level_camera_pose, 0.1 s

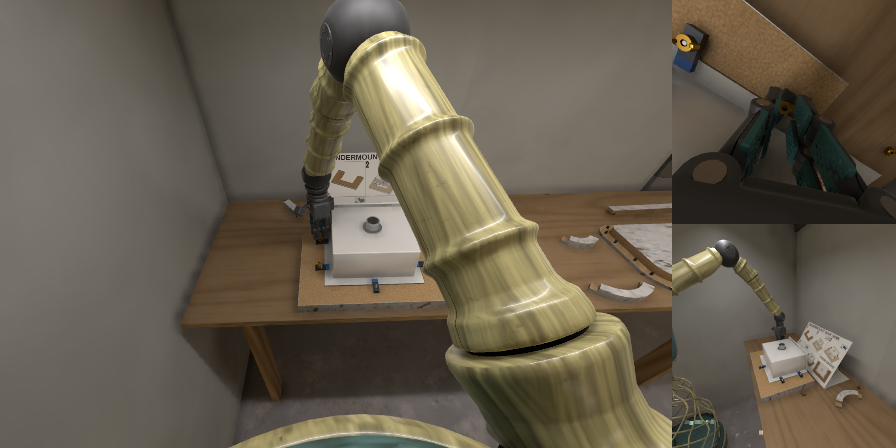R -57 672 728, 0 100 1, -35 -1 94, 17. Base. Head -19 41. Camera 1608, 0 66 75, 100 0 0
R486668432500600501465499594017 B500500500 E500500

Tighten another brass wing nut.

R486668432500600501424499564017
